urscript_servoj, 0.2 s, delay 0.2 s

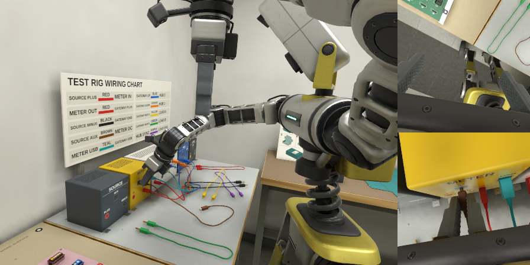R joints 78 30 -94 94 46 -77 87, 555 -137 100, 52 -14 -84, -27 -96 0, 11. L joints 139 54 -101 106 -54 109 -125, 343 242 423, 0 0 -100, 0 -100 0, 110. Torso joints 481. Base. Camera 329 635 453, 5 -98 -20, -100 -7 6
servoj([1.3529, 0.5317, -1.6360, 1.6419, 0.7967, -1.3465, 1.5211]) # right
rq_move(230) # right
servoj([2.4179, 0.9489, -1.7590, 1.8529, -0.9463, 1.9111, -2.1749]) # left
rq_move(0) # left
set_torso([0.481])
set_base([0.000, 0.000, 0.0000])

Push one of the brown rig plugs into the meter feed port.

servoj([1.3509, 0.5206, -1.6307, 1.5800, 0.7950, -1.3138, 1.4830]) # right
rq_move(255) # right
servoj([2.4137, 0.9441, -1.7610, 1.8465, -0.9491, 1.9095, -2.1784]) # left
set_base([0.000, 0.000, -0.0001])
